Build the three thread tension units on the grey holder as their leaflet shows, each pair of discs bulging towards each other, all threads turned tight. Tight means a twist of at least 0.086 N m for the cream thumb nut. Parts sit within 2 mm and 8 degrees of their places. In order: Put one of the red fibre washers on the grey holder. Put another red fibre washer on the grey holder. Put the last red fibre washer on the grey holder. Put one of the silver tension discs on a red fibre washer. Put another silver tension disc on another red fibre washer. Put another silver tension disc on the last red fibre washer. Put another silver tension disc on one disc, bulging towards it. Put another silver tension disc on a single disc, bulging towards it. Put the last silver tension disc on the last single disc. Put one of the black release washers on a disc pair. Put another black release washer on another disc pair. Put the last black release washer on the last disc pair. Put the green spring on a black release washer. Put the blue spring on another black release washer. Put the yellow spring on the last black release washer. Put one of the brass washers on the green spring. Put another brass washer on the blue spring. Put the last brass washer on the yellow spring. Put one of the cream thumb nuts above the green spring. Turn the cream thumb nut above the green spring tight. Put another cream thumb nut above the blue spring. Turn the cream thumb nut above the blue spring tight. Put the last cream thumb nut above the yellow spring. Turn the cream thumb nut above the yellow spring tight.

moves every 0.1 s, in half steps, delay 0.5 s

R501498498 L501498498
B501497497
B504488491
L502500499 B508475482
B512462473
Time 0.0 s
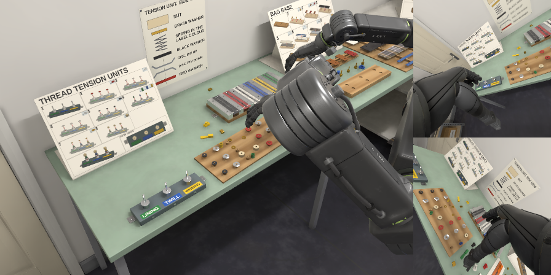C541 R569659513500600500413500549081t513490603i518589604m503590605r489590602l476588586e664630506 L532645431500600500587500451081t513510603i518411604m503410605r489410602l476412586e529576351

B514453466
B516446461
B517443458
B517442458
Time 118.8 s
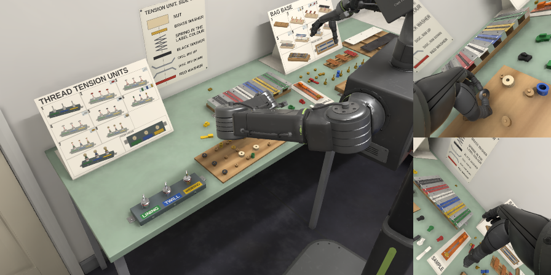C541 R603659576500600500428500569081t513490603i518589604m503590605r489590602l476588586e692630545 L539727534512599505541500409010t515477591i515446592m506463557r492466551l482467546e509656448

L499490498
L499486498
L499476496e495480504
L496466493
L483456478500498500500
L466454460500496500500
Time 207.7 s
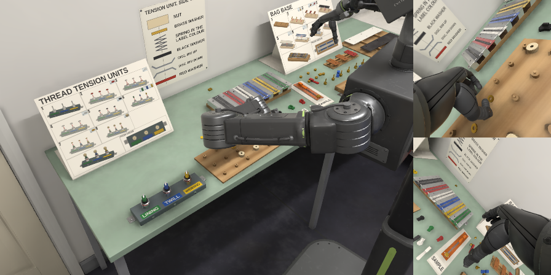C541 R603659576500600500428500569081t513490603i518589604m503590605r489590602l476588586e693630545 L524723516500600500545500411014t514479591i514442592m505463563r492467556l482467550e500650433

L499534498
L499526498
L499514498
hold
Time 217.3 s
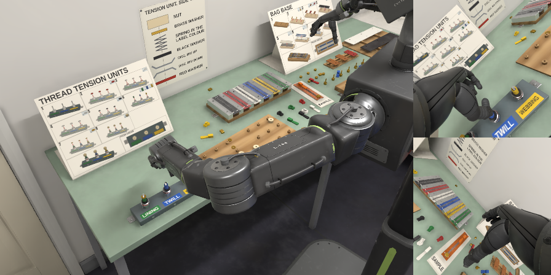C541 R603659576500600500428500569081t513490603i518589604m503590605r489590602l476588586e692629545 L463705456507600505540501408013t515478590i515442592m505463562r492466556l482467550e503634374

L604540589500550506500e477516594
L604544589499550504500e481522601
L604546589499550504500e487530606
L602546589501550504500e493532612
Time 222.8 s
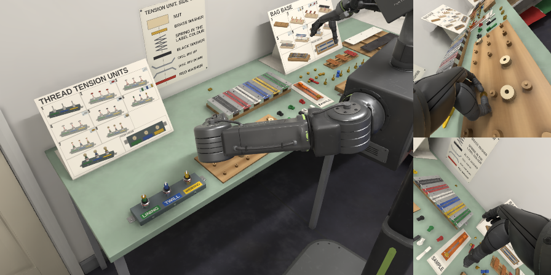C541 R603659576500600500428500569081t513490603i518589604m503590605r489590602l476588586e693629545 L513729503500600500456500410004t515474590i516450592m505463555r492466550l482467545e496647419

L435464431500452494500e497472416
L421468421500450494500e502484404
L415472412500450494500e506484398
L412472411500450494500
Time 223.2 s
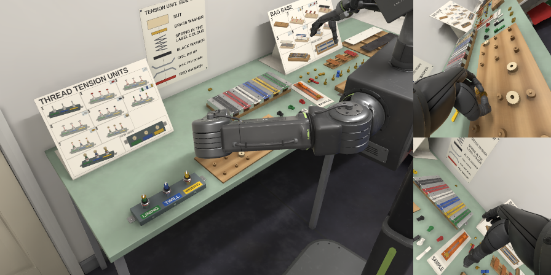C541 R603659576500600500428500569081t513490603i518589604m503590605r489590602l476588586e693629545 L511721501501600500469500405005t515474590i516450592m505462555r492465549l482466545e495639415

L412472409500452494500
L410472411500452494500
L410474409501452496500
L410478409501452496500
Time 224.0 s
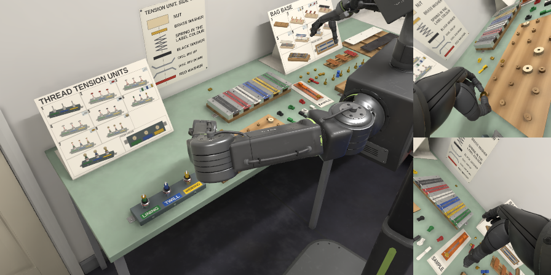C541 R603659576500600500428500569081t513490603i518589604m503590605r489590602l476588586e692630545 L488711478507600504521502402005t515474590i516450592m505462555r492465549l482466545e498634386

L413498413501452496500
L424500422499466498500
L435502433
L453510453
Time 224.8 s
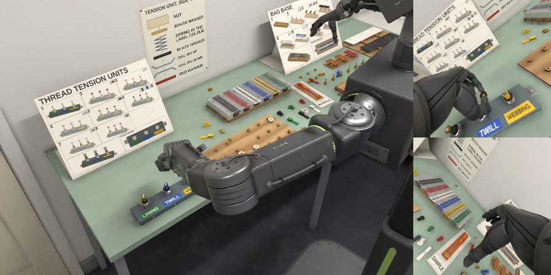C541 R603659576500600500428500569081t513490603i518589604m503590605r489590602l476588586e693629545 L461708451510599509564500424005t515474590i516450592m505462555r492465549l482466545e505634370

hold
hold
hold
hold
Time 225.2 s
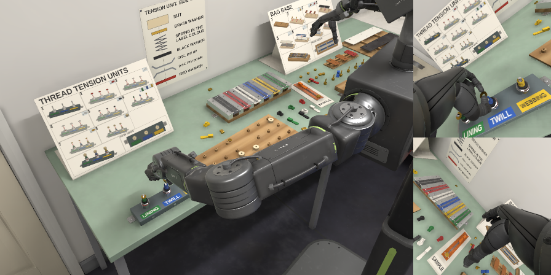C541 R603659576500600500428500569081t513490603i518589604m503590605r489590602l476588586e692629545 L456711446510599509566500425005t515474590i516450592m505462555r492465549l482466545e505635369

L502498501t500497499i500504497r500499500
hold
L502498501
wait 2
L502500499
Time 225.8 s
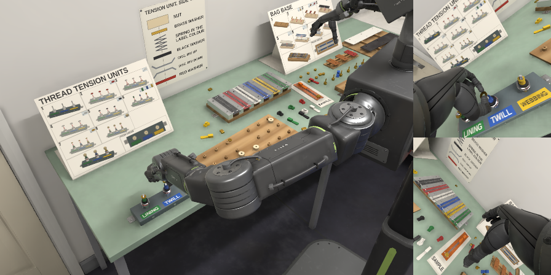C541 R603659576500600500428500569081t513490603i518589604m503590605r489590602l476588586e692629545 L456711446510599508566500425005t515474590i516450592m505462555r492465549l482466545e505635369

L502502499
L502504499
L502506499
L502506499
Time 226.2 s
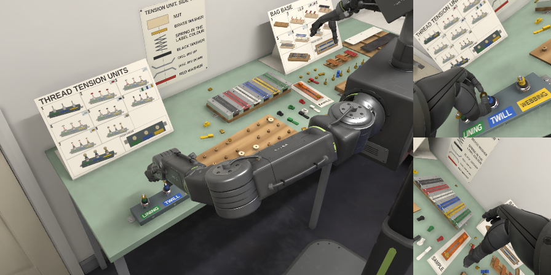C541 R603659576500600500428500569081t513490603i518589604m503590605r489590602l476588586e692629545 L456711446510599508566500425005t515474591i515451591m505462555r492465549l482466545e505635370

L502508499
L502508499
L502508499
L502508499
L502510499
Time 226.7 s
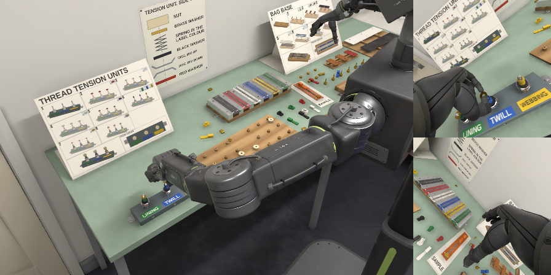C541 R603659576500600500428500569081t513490603i518589604m503590605r489590602l476588586e692629545 L456712446510599508566500425005t515474591i515451591m505462555r492465549l482466545e505635370

L502510499
hold
hold
hold
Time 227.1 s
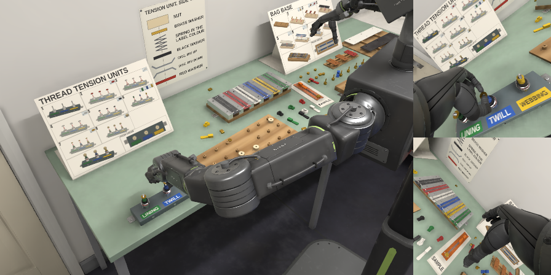C541 R603659576500600500428500569081t513490603i518589604m503590605r489590602l476588586e692629545 L456713446510599508566500425005t515474591i515451591m505462555r492465549l482466545e505635371

hold
Li500502500
Lt500499500i500501500
Lt500501500i500499500
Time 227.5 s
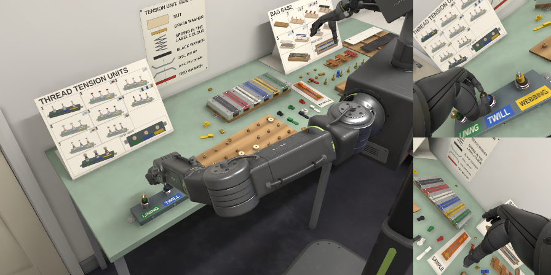C541 R603659576500600500428500569081t513490603i518589604m503590605r489590602l476588586e692629545 L456715446510599508566500425005t515474591i515451591m505462555r492465549l482466545e504635371

Lt500502500
Lt500503500i500498500
Lt500504500i499494500m500501503r500500502l500500501
Lt500502500m500500505r500500503l500500502
Lm500500505r500502505l500500503
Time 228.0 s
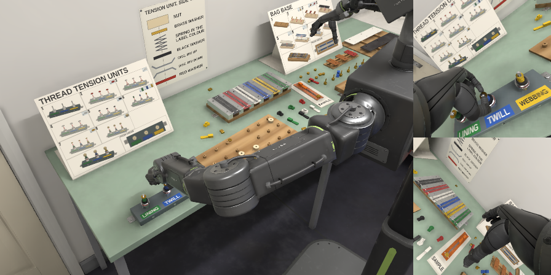C541 R603659576500600500428500569081t513490603i518589604m503590605r489590602l476588586e692629545 L456715446510599508566500425005t514474591i515451591m505462555r492465549l482466545e504635371

L501496498i500498501m500500504r500501504
L501486498m500501503r500501503
L502470501l500500501
L512450513
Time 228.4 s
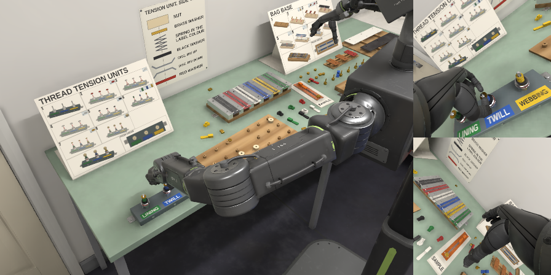C541 R603659576500600500428500569081t513490603i518589604m503590605r489590602l476588586e693629545 L456715446510599508566500425010t514478591i515447591m505463556r492465550l482466545e504635371

L528436532500496500500t500501500i500498500l500501502
L552448560498484501500
L574468585496470501500e480490533
L590488603494458502500e467492566
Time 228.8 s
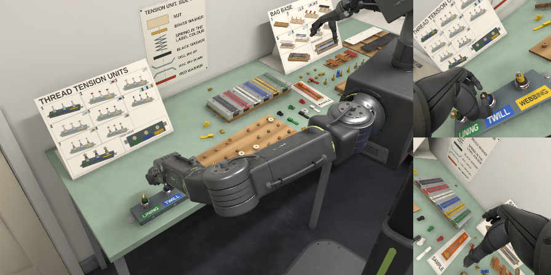C541 R603659576500600500428500569081t513490603i518589604m503590605r489590602l476588586e692629545 L456714446510599508566500425012t514478591i515444592m505464561r492466555l482466548e505635370

L595500614495450504500e460496594
L596508618495448505500
L598518618497446505500
L598526616497446505500
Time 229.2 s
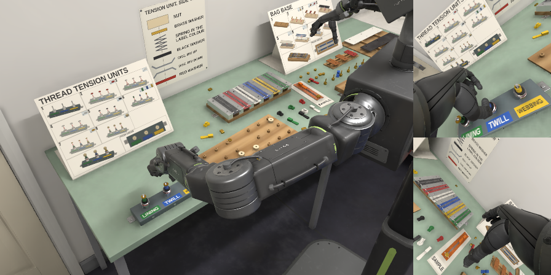C541 R603659576500600500428500569081t513490603i518589604m503590605r489590602l476588586e692629545 L461706451509599508569499427013t514478591i515442592m505464562r492466555l482467550e505634371

L599536613497446503500e476530677
L599540613495448504500e491524694
L599542613495448504500e509508707
L596544612493448504500e532500715
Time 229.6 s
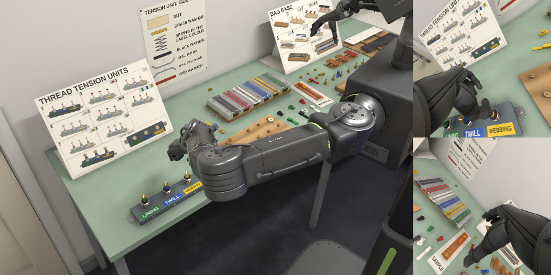C541 R603659576500600500428500569081t513490603i518589604m503590605r489590602l476588586e692630545 L474707469506600506585498447013t514479591i515442592m505464562r492466555l482467550e498634386

L594542610493448504500e558494718
Re498498501 L590540603493448504500e577488705
L583534593495450504500e589490681
L566526573497464503500e584486640
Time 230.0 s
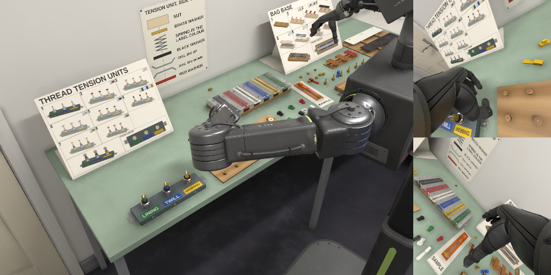C541 R603659576500600500428500569081t513490603i518589604m503590605r489590602l476588586e692630545 L489712487503600504596498473013t514479591i515442592m505464562r492466555l482467550e495637414

Re497508503 L548516553499478502500
L527508530
L514504513
hold
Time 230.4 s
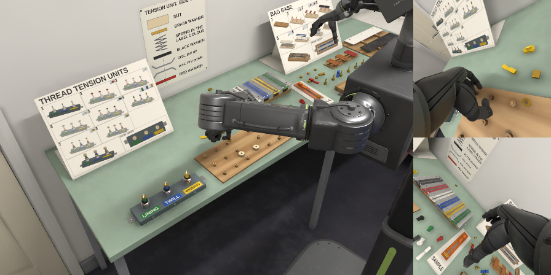C541 R603659576500600500428500569081t513490603i518589604m503590605r489590602l476588586e693629545 L503719504501600501600499500013t514479591i515442592m505464562r492466555l482467550e504636446

hold
hold
hold
hold
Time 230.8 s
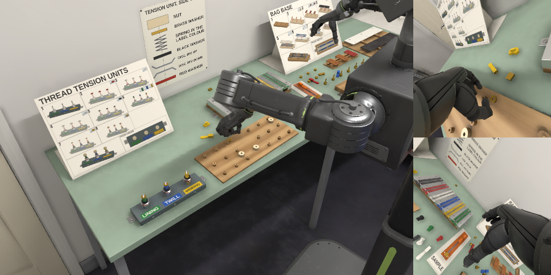C541 R603659576500600500428500569081t513490603i518589604m503590605r489590602l476588586e692630545 L510722512500600500599500513013t514479591i515442592m505464562r492466555l482467550e511636457

hold
L498500494
hold
hold
L499498496
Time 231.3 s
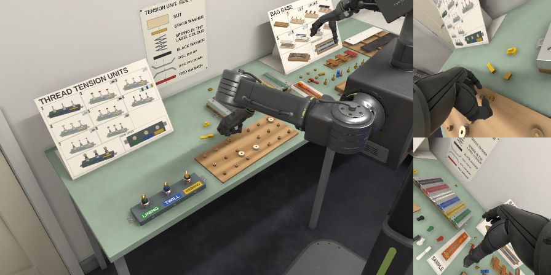C541 R603659576500600500428500569081t513490603i518589604m503590605r489590602l476588586e693630545 L510722513500600500599500513013t514479591i515442592m505464562r492466555l482467550e512636458

hold
L499498498
hold
L499500498
L499510498
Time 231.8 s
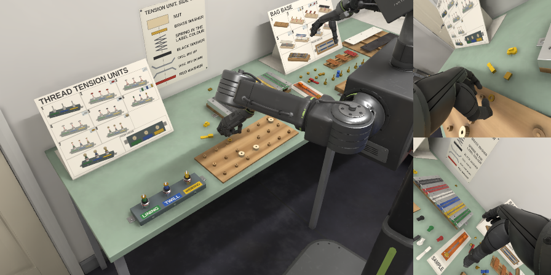C541 R603659576500600500428500569081t513490603i518589604m503590605r489590602l476588586e693630545 L510722513500600500599500513013t514479591i515442592m505464562r492466555l482467550e511636457

L499520498
L499532498
L499538498
L499534498
L499526498
L499514498
hold
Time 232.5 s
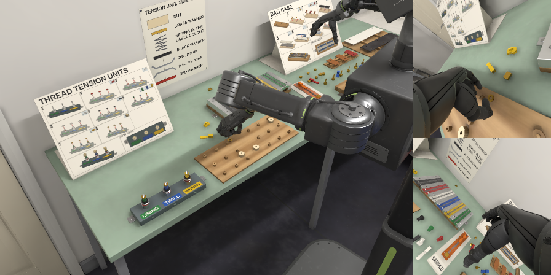C541 R603659576500600500428500569081t513490603i518589604m503590605r489590602l476588586e693630545 L510724513500600500599500513013t514479591i515442592m505464562r492466555l482467550e512638458

hold
Lt500497500i500503500
Lt500495500i500505500
hold
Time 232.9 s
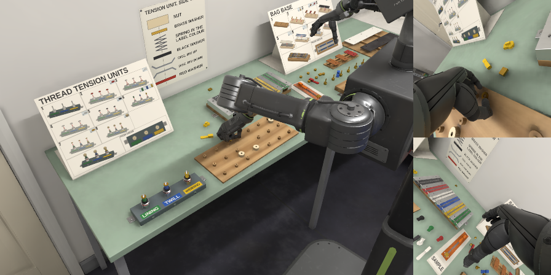C541 R603659576500600500428500569081t513490603i518589604m503590605r489590602l476588586e693630545 L510729513500600500599500513013t514479591i515442592m505464562r492466555l482467550e513641459

Li500505500
Li500505500
Lt500499500i500505500
Lt500498500i500505500
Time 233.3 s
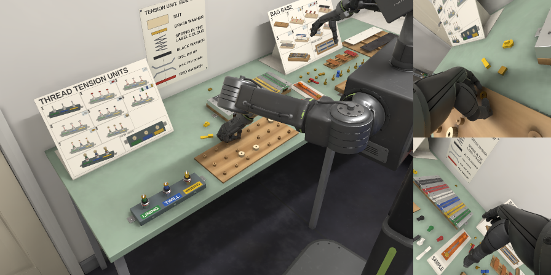C541 R603659576500600500428500569081t513490603i518589604m503590605r489590602l476588586e693630545 L510730513500600500599500513010t514476591i515444592m505464562r492466555l482467550e513641459

L499500498t500501500i500501500
Lt500499499i500502499l501500499
Lt501498498i501504498m500500498r500500498l501500498
Lt501497498i501505498m500500497
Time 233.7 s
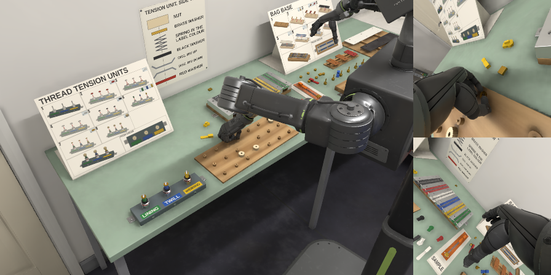C541 R603659576500600500428500569081t513490603i518589604m503590605r489590602l476588586e693630545 L510730513500600500599500513005t514473591i515449592m505464562r492466555l482467550e513641459

Lr500500497l500500498
Lt500496499m500500497l500500498
Lr500500498
Lm500500497r500500498l500500498
hold
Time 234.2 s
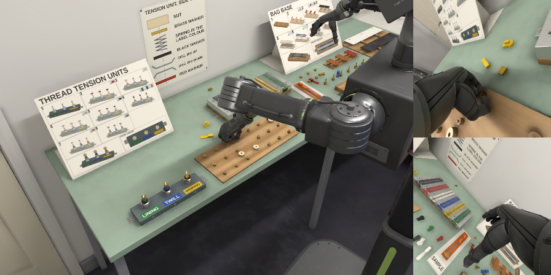C541 R603659576500600500428500569081t513490603i518589604m503590605r489590602l476588586e692630545 L510730513500600500599500513004t515474590i515450592m505464561r492466554l482467549e513641459

hold
L501498498m500499499r499499499l500499499e503492503
L501494498
L501486498
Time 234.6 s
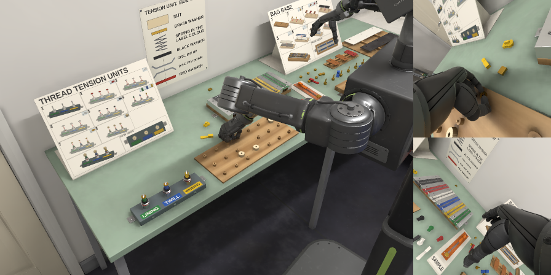C541 R603659576500600500428500569081t513490603i518589604m503590605r489590602l476588586e693630545 L510730513500600500599500513004t515474590i515450592m505464556r492466551l482467546e513641459

L499474498500502500500
L499458496502514499500
L495446491504528499500
L486444479506540498500
L475448463506546498500
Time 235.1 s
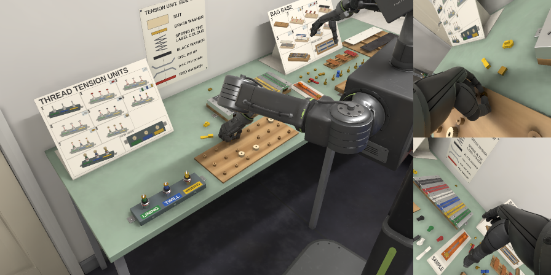C541 R603659576500600500428500569081t513490603i518589604m503590605r489590602l476588586e693629545 L510729513500600500599500513005t515474591i515451592m505463555r491465550l482466545e513640459

L461458443506548498500e447444415
L449466425505548496500
L444472412505548496500e439472366
L437474404505548496500e438498333
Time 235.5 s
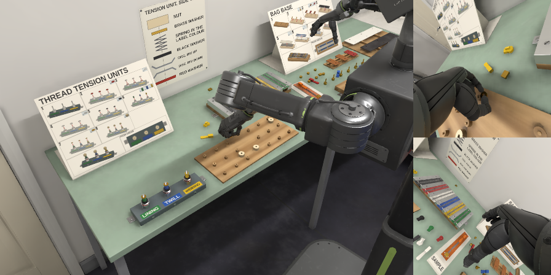C541 R603659576500600500428500569081t513490603i518589604m503590605r489590602l476588586e693629545 L509723512500600501600500502005t515474591i515451592m505463555r491465550l482466545e509634455

Re497508503 L434476398505548496500e448524311
Re497508503 L431474397507546496500e465534298
L429476396508546498500e485538301
L429474398508546498500e506530309
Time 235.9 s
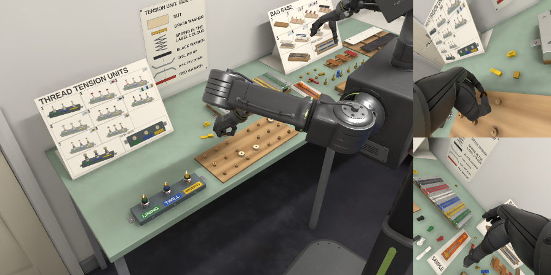C541 R603659576500600500428500569081t513490603i518589604m503590605r489590602l476588586e693629545 L503717503502600504597499477005t515474591i515451592m505463555r491465550l482466545e501626440

L429474398506548498500e520518324
L429476398506548498500
L429480398506548498500
L430484401508546498500e542502386
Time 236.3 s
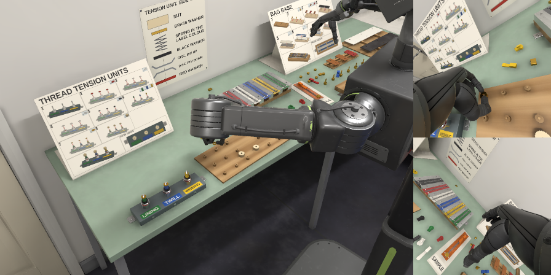C541 R603659576500600500428500569081t513490603i518589604m503590605r489590602l476588586e693629545 L493713488506600506588498453005t515474591i515451592m505463555r491465550l482466545e494630410

L437490412506534500500e539512410
L448496426
L462508446
L478516467
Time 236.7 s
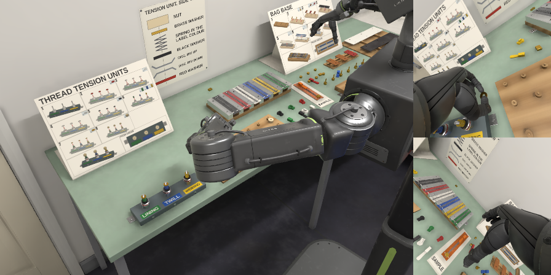C541 R603659576500600500428500569081t513490603i518589604m503590605r489590602l476588586e693629545 L482710472509599507573498432005t515474591i515451592m505463555r491465550l482466545e498632385

hold
L498508492
hold
hold
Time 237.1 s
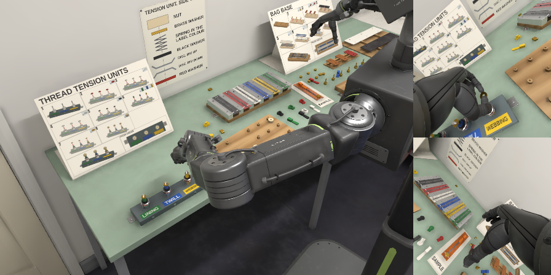C541 R603659576500600500428500569081t513490603i518589604m503590605r489590602l476588586e692630545 L473709460510599508563500422005t515474591i515451592m505463555r491465550l482466545e504634373

hold
hold
hold
hold
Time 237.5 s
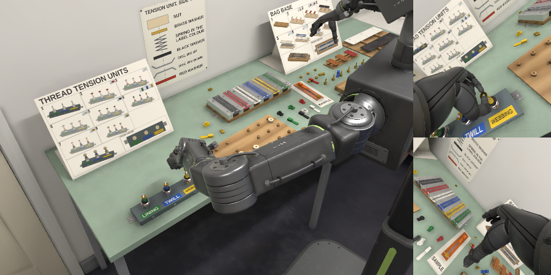C541 R603659576500600500428500569081t513490603i518589604m503590605r489590602l476588586e692630545 L472711458510599508563500422005t515474591i515451592m505463555r491465550l482466545e504634372

L502500501
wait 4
L502500499
L502502499
L502504499
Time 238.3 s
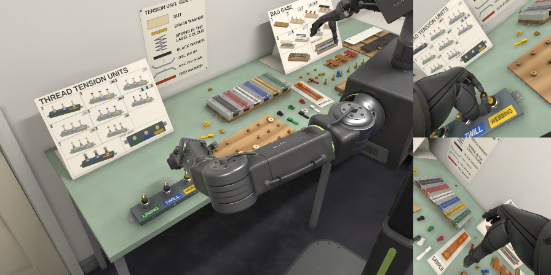C541 R603659576500600500428500569081t513490603i518589604m503590605r489590602l476588586e692630545 L472711458510599508563500422005t515474591i515451592m505463555r491465550l482466545e504634372

L502506499
L502508499
L501508498
L501510498
L501512498
L500512500
L500510500
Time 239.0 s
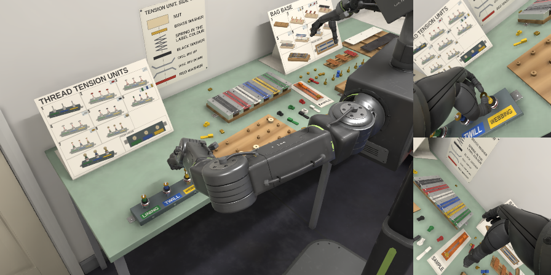C541 R603659576500600500428500569081t513490603i518589604m503590605r489590602l476588586e692630545 L472712458510599508563500422005t515474591i515451592m505463555r491465550l482466545e504634373

hold
hold
hold
hold
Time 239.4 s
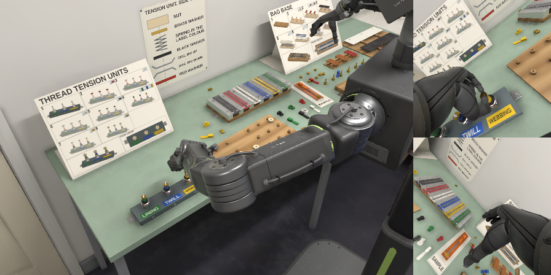C541 R603659576500600500428500569081t513490603i518589604m503590605r489590602l476588586e692630545 L472714458510599508563500422005t515474591i515451592m505463555r491465550l482466545e503635373

Lt500498499i500502499
Lt500499500i500501500
Lt500501500i500499500
Lt500502500i500498500
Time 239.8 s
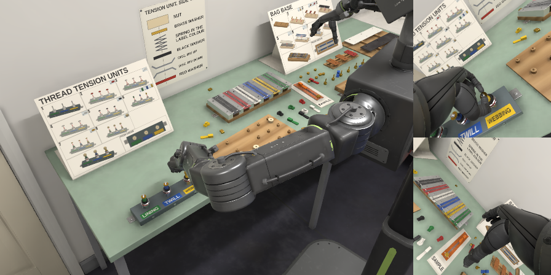C541 R603659576500600500428500569081t513490603i518589604m503590605r489590602l476588586e692630545 L472715458510599508563500422005t515474591i515451592m505463555r491465550l482466545e503635374

Lt500503500i500497500
Lt500505500i499493500m500500502r500500501l500500501
Lt500502500m500501504r500501503l500501502
Lm500500505r500501504l501502503
Lm500500505r500500504
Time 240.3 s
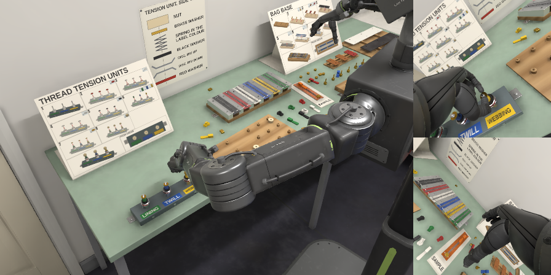C541 R603659576500600500428500569081t513490603i518589604m503590605r489590602l476588586e692630545 L472715458510599508563500422006t514475591i515450592m505463555r491465550l482466545e503635374

Lr500500502l501501502
L501494498r500500502
L501484498
L502468499l500499501
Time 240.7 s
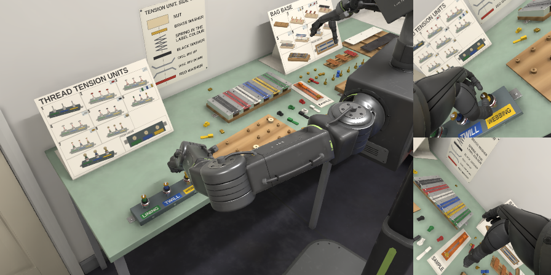C541 R603659576500600500428500569081t513490603i518589604m503590605r489590602l476588586e692630545 L472715458510599508563500422012t514478591i514444592m505464559r491466552l482467547e503635374

L504450499
L504442499
L501446498l500500501
L502462499
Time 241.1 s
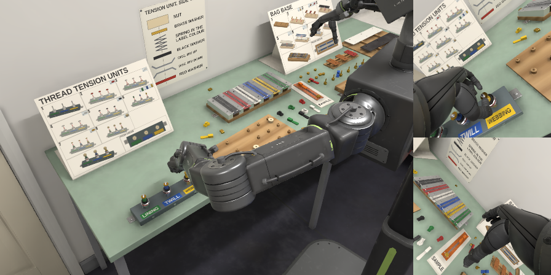C541 R603659576500600500428500569081t513490603i518589604m503590605r489590602l476588586e692630545 L472714458510599508563500422012t514478591i514443592m505463562r492466555l482468549e503635373

L502478499
hold
L502494499
hold
